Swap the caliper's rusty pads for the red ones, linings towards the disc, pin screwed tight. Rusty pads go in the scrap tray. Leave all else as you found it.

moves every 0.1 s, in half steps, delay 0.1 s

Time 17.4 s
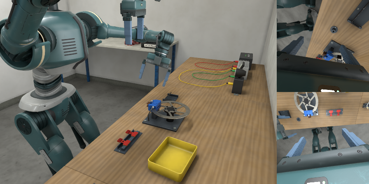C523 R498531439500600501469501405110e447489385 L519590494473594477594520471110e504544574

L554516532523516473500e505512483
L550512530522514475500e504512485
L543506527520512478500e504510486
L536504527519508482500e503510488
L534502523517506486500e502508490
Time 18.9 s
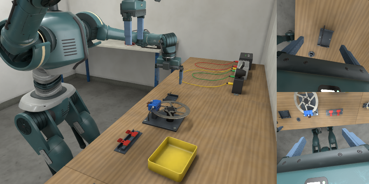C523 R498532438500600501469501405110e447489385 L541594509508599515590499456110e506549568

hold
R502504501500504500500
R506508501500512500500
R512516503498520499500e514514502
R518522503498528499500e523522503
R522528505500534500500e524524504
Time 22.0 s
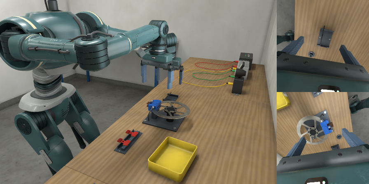C523 R519578452500600500421500561108e470532396 L541597509508598516590500456106e506550568

R500546500500510500460 L508584517498500499460
R500538500500506500460 L505558513500500500460
R500524500500504500463 L504534506500500500460
R500510500 L502516501500500500460
L500510500500500500460
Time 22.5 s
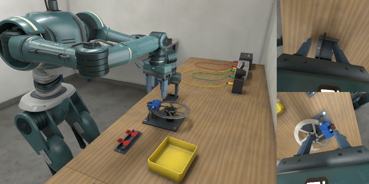C523 R519588452500600500428500569063e470537396 L543615513507598516590501456061e503556570

L500504500500500500468
hold
R500500500
hold
L500498500500500500480
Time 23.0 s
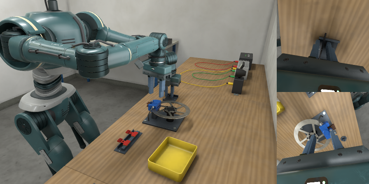C523 R519589452500600500428500569044e470537396 L543617513507598516590501456020e503557570

hold
hold
hold
R500500500500506500500 L500498500
R500500500500542500500 L493482495498496506500
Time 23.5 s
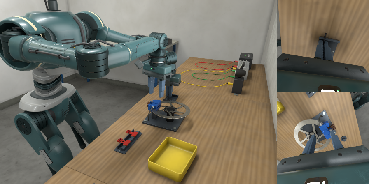C523 R519589452500600500428500569044e470537396 L543616513507598516590501456003e503557570

R500500500500580500500 L486466487494490513500
R500500500500598500500 L479464478493484521500
R500500500501602498500 L472472473493480527500
R500500500501602498500 L469476471492478529500
R500500500500602500500 L469474471490478528500
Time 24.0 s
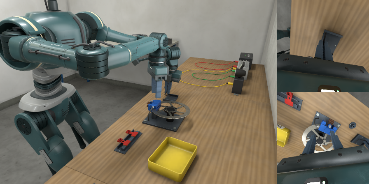C523 R519589452500600500486500599044e470538396 L538610509492599511593511466003e505556567

R500500500500602500500 L470474469490478528500
R500500500500602500500 L470476469490478528500e506498485
R500500500500602500500 L470476469490478528500e507492490
R500502500500596500500 L471474470490478528500e503496493
R498512499500560500500 L471476470489478530500e502504490
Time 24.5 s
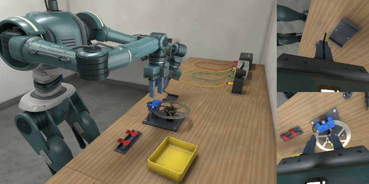C523 R519589452500600500577500563044e470539396 L530602500464593495592535485003e506555563

R499522497500522500500 L472478468489478530500
R500522496 L472476468490478528500
R499514497 L472476468492478529500
L472478468490478528500
L472480468489480530500
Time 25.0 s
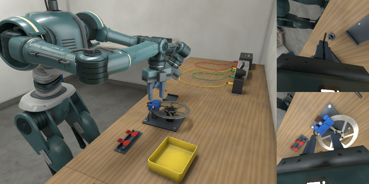C523 R518593451500600500587500548044e469541395 L522596491443579477581558498003e506558561

R500500500 L474480469489478530500
L474482469490478528500
L474482469490478528500
L474482469490478528500
L475484467490478528500
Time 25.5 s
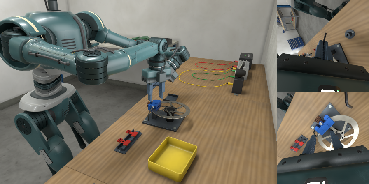C523 R518593451500600500587500549044e469541395 L516592484432561460565576505003e504562561

L477486468490478528500
L477486468489478530500
L477486468489478530500
L479488469490478528500
L479488469492478529500
